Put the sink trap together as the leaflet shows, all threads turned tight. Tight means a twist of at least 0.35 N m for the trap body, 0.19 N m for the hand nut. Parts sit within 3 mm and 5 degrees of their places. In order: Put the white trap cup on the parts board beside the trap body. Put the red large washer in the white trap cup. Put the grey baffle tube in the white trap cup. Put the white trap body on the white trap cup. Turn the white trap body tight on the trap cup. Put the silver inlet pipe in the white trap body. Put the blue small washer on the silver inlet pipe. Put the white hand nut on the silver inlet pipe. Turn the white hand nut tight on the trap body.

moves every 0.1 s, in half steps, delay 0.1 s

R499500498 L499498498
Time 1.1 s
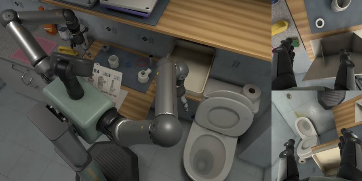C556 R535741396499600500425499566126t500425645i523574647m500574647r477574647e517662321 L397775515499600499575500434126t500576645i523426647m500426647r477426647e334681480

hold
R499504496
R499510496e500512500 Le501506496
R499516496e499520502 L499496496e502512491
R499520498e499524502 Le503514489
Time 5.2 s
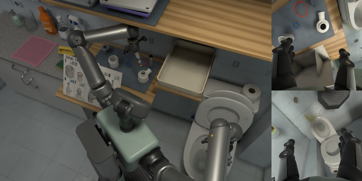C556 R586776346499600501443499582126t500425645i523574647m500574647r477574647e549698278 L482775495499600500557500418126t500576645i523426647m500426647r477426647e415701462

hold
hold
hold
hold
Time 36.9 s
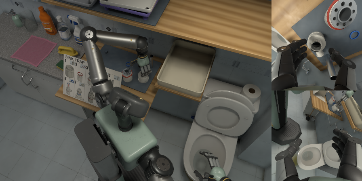C556 R567795339449546573546443568091t500445645i523554647m500554647r477554647e537752236 L497807495499600501448499585060t500543645i523465647m500465647r477465647e427711480

R450556598513510544500 L497510499500492500500t500495500
R448556607510508543500 Lt500499500
R443554619507508542500 Lt500497500i500501500m500502500r500501500
R438552625504508542500 Li500499500m500499500r500499500
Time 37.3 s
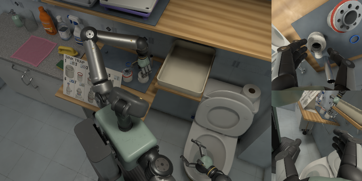C556 R556807362442522578566456561091t500445645i523554647m500554647r477554647e553762241 L497808495499600501445499583057t500540645i523465647m500465647r477465647e427712481

R432550628500508538500
R426546632496508535500 Lm500499500
R421538635494508532500
R415532638492510529500
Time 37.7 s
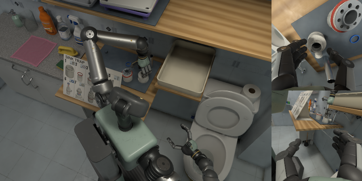C556 R541815391441507580578477559092t500445645i523554647m500554647r477554647e578777260 L497808495499600501445499583056t500538645i523464647m500464647r477464647e427712481

R410524637488512523500e576596636
R402516635486512520500e559596651
R395506632485514514500e539594664
R394498626485516509500e517588670
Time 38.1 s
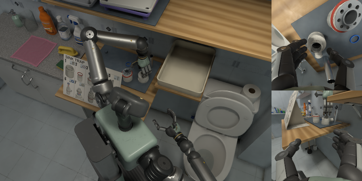C556 R521819421446505584584496554092t500445645i523554647m500554647r477554647e592797292 L497808495499600501445499584056t500538645i523464647m500464647r477464647e427712481

R395490613485518502500e500576669
R401484595486518499500e483562660
R415478575488516496500
R424474563490514495500 L501498497
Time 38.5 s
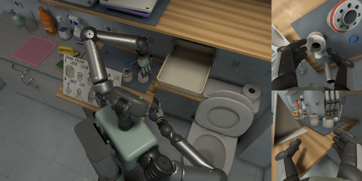C556 R500815442456513589590502544092t500445645i523554647m500554647r477554647e589811326 L497808495499600501445499584056t500538645i523464647m500464647r477464647e427712481

R439478546491512494500
R451480535494510494500e470508589
R467484522497508495500
R479490512498504497500
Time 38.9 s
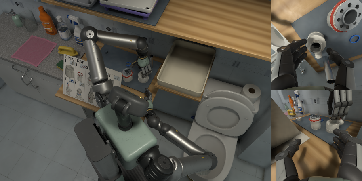C556 R489811451463519591593501537092t500445645i523554647m500554647r477554647e583814345 L497808495499600501445499584056t500538645i523464647m500464647r477464647e427712481

R490494503499502498500
R497496499
hold
hold
hold
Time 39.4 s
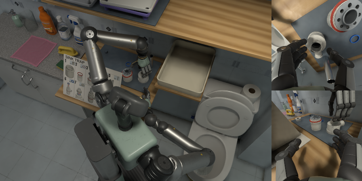C556 R488811452464520591593500536092t500445645i523554647m500554647r477554647e582814348 L497808495499600501445499584056t500538645i523464647m500464647r477464647e427712481

hold
hold
R500498496
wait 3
L500508500499500498500
L501518502
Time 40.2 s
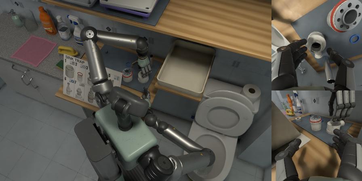C556 R488811452464520591593500536092t500445645i523554647m500554647r477554647e582814348 L497808495499600501445499584056t500538645i523464647m500464647r477464647e427712481

L501524502499500498500
L500524500
L498516497
L500504496
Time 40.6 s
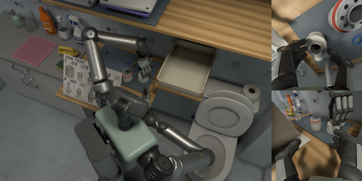C556 R488811452464520591593500536092t500445645i523554647m500554647r477554647e582814348 L497814496500600500445500583056t500538645i523464647m500464647r477464647e427715483

hold
hold
Lt500498500i500502500m500502500r500502500
Lt500494500i500505500m500506500r500506500
Lt500491500i500509500m500509500r500509500
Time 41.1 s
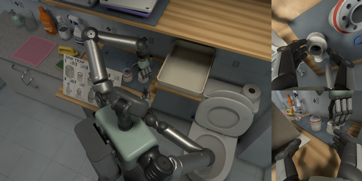C556 R488811452464520591593500536092t500445645i523554647m500554647r477554647e582814348 L497814496500600500445500584053t500537645i523466647m500466647r477466647e427715483

Lt500489500i500511500m500511500r500511500
Lt500488500i500512500m500512500r500512500
Lt500498499i500500499m500501499r500500499
L499498498t500498498i500498499m500500499r500499499
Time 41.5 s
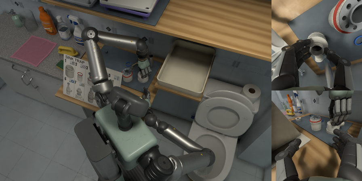C556 R488811452464520591593500536092t500445645i523554647m500554647r477554647e582814348 L497814496500600500445500584036t500528646i523477647m500474648r477477647e427715483

Lt500494497i500499499m500503498r500499499
Lt500492497i500502499m500505498r500502499
Lt500491498i500505499m500508498r500505499
hold
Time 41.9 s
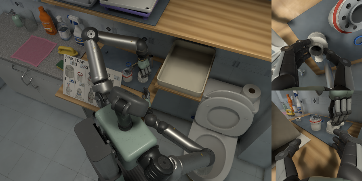C556 R488811452464520591593500536092t500445645i523554647m500554647r477554647e582814348 L497814496500600500445500584036t500525644i523476645m500472646r477477646e427715483

Lm500509499
Li500502500m500510498r500502500
Lt500493498i500502500m500511498r500502500
L501492497
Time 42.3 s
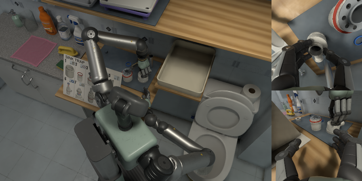C556 R488811452464520591593500536092t500445645i523554647m500554647r477554647e582814348 L497814496500600500445500584035t500525644i523479645m500472647r477480645e427715483

L499486498500498500500
L498480497500490500500
L498476497502480499500
L500468496502462499500
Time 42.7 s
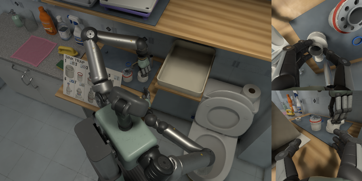C556 R488811452464520591593500536092t500445645i523554647m500554647r477554647e582814348 L497811496501600500439500579035t500525644i523480645m500472647r477481645e426714482

L498460497502446499500
L495452496503438498500
L491448496503434498500
L482450497502434499500e485474472
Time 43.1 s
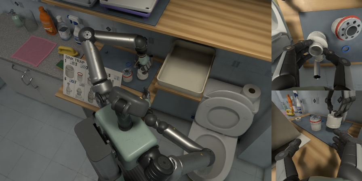C556 R488811452464520591593500536092t500445645i523554647m500554647r477554647e582814348 L496801496501600503411500545035t500525644i523480645m500472647r477481645e423712480

L474452499502434499500e482472466
L467456499503434501500e478472464
R497500499 L458460500503432501500i500501500m500512497r500501500e475476463
R493502511 L453466500503434501500e471484468
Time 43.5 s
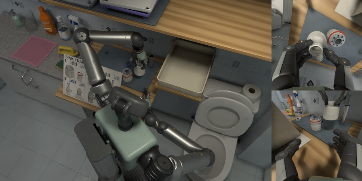C556 R488811452464520591593500536092t500445645i523554647m500554647r477554647e582814348 L489792496500600505400500497035t500525644i523480645m500472647r477481645e418706472

R488506523 L449470501503434501500e473480460
R485508533 L447474502503434501500e475482463
R483510538 L446476500504434502500e475490471
R483510541 L446482500504434502500e482484466
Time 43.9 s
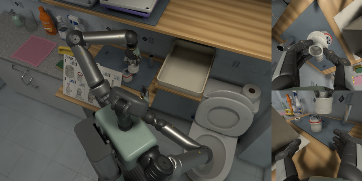C556 R485813459464520591593500536092t500445645i523554647m500554647r477554647e579815354 L478787497496600506414500449035t500525644i523481645m500472647r477482645e411704464

R484510540 L444490501502434503500e483486468
R483510538 L451496500502434503500e485498483
R484510540 L458500500502436503500e487504494
R483510541501500497500 L465506500502442503500e499492487
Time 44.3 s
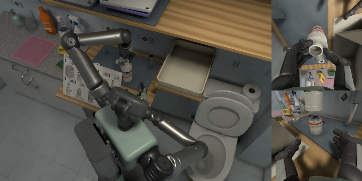C556 R482815469464520591593501536092t500445645i523554647m500554647r477554647e574815361 L467786498491599505449500414035t500525644i523481645m500472647r477482645e407703460

R483510538 L477510500501456502500e503486486
R486508532 L486512497501472502500
R490506525 L493512497501488502500
R492504514 L498508497
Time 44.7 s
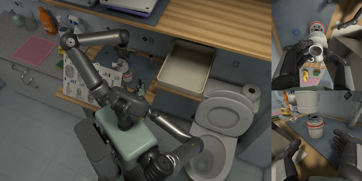C556 R479817476464520591593499536092t500445645i523554647m500554647r477554647e569815366 L463789498489599504469500405035t500525644i523481645m500472647r477482645e407701458

R498500504 L501502497500500500500
hold
hold
hold
hold
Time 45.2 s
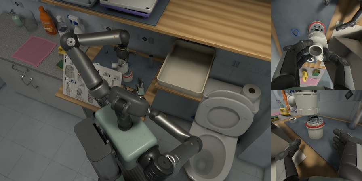C556 R478818477464520591593500536092t500445645i523554647m500554647r477554647e569816367 L464789498489599503470500405035t500525644i523481645m500472647r477482645e407702459

R492498514
R484500531e479496527
R478502541501502502500e472494535
R479502546
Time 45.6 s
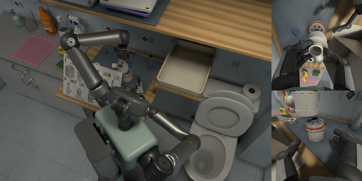C556 R476818483465520591593500536092t500445645i523554647m500554647r477554647e565815371 L464790498489599503469500405035t500525644i523481645m500472647r477482645e407702459

R478504548
R480506547
R483506541e468492529
R486504532e475490525
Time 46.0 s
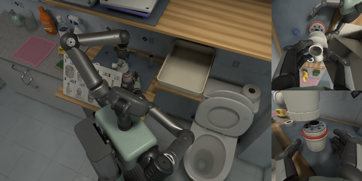C556 R471820494465520592593500536092t500445645i523554647m500554647r477554647e557815378 L464789498489599503469500405035t500525644i523481645m500472647r477482645e407702459

R493502519
Lt500493499m500513497
hold
hold
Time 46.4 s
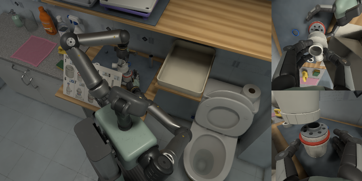C556 R470820497465520592593500536092t500445645i523554647m500554647r477554647e556814380 L464789498489599503469500405035t500525644i523481645m500473647r477482645e407702459

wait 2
Rt500504500i500497500m500497500r500497500
Rt500508500i500493500m500493500r500493500
Rt500511500i500490500m500490500r500490500
Rt500510500i500488500m500488500r500488500
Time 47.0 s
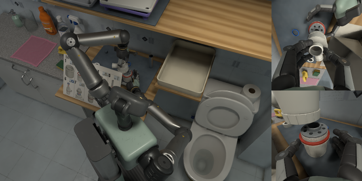C556 R470820497465520592593500536084t500449645i523550647m500550647r477550647e556814380 L464789498489599503469500405035t500525645i523481645m500473647r477482645e407702459

Ri500488500m500488500r500488500
Rt500505500i500495500m500495500r500495500
Rt500492500i500499500m500495500r500495500
Rt500501500i500497500
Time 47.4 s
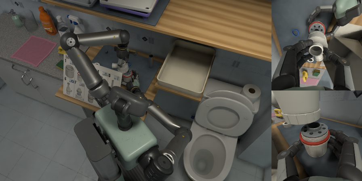C556 R470820497465520592593500536066t500455645i523541647m500539647r477539647e556814380 L464789498489599503469500405035t500525645i523481645m500473647r477482645e407702459

Rt500516498i500489499m500490499r500490499
Rt500534493i500480497m500482497r500482497
Rt500536491i500479496m500481496r500482496
Rt500536490i500476495m500479495r500479495
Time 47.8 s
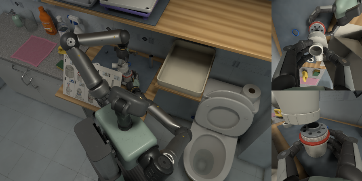C556 R470820497465520592593500536061t500457645i523539647m500535646r477535646e556814380 L464789498489599503469500405035t500525645i523481645m500473647r477482645e407702459

Rt500534491m500479496r500480496
Rt500532492i500477496m500481496r500481496
Rt500531493i500479496r500482497
Rt500530494m500483497r500483497
Rt500529494i500480497r500484497
Rt500528494i500481497 L506498494502500503500
Rm500484497 L520500490506500510500
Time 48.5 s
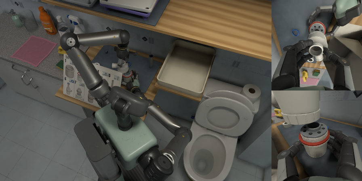C556 R470820497465520592593500536061t500457645i523538647m500535646r477535646e556814380 L464790498488599504470500405035t500525645i523481645m500473647r477482645e408701459

L530504488507500512500
L536506485
L529508487
L518510491
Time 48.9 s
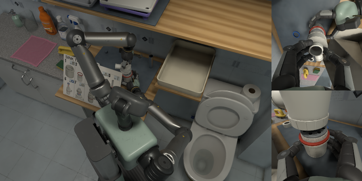C556 R471820497465520592593500536061t500456645i523538647m500535646r477535646e556814380 L471791496482598507470501405035t500525645i523481645m500473647r477482645e417699461

L509512495502500499500
L502510496
L501508497
L501504497
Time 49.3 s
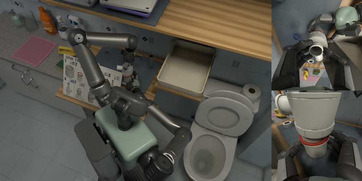C556 R470820497465520592593500536061t500456645i523538647m500535646r477535646e556814380 L472794496483598508470502405035t500525645i523481645m500473647r477482645e417699463

L498502497
hold
L495498499t500492498i500501500m500513496r500501500
L493498500499500498500
